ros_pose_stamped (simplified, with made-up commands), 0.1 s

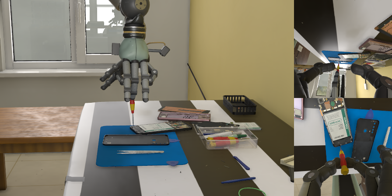R 333 76 806, -4 -11 -99, 13 -98 11, 6, tips 0 -12 144, 23 78 145, 0 11 146, -23 78 145. L 348 270 788, 0 -71 -71, 100 0 0, 29, tips 0 24 129, 23 -102 129, 0 -23 131, -23 -103 129. Base. Camera 322 -1054 1051, 4 97 -22, 100 -4 0
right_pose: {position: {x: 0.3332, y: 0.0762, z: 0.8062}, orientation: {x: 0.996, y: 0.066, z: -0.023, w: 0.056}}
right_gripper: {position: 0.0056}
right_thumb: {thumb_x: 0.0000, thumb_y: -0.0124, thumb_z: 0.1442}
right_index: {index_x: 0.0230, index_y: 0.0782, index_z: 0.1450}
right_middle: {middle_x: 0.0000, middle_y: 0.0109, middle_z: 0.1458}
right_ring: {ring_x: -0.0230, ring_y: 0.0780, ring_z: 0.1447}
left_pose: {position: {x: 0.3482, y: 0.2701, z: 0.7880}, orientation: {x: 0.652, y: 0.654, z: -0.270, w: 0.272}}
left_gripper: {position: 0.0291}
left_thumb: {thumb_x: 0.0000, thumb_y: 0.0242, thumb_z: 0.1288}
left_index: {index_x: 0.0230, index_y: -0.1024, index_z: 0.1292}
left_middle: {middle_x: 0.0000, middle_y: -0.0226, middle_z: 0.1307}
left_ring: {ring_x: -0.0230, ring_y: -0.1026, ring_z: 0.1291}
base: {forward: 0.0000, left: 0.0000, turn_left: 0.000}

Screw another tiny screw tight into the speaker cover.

right_pose: {position: {x: 0.3343, y: 0.0751, z: 0.8060}, orientation: {x: 0.947, y: 0.314, z: -0.009, w: 0.061}}
right_gripper: {position: 0.0000}
right_thumb: {thumb_x: 0.0000, thumb_y: 0.0058, thumb_z: 0.1358}
right_index: {index_x: 0.0230, index_y: 0.0779, index_z: 0.1451}
right_middle: {middle_x: 0.0000, middle_y: -0.0184, middle_z: 0.1296}
right_ring: {ring_x: -0.0230, ring_y: 0.0783, ring_z: 0.1446}
left_pose: {position: {x: 0.3482, y: 0.2701, z: 0.7881}, orientation: {x: 0.652, y: 0.654, z: -0.270, w: 0.272}}
left_thumb: {thumb_x: 0.0000, thumb_y: 0.0241, thumb_z: 0.1288}
left_index: {index_x: 0.0230, index_y: -0.1016, index_z: 0.1300}
left_middle: {middle_x: 0.0000, middle_y: -0.0227, middle_z: 0.1307}
left_ring: {ring_x: -0.0230, ring_y: -0.1026, ring_z: 0.1292}
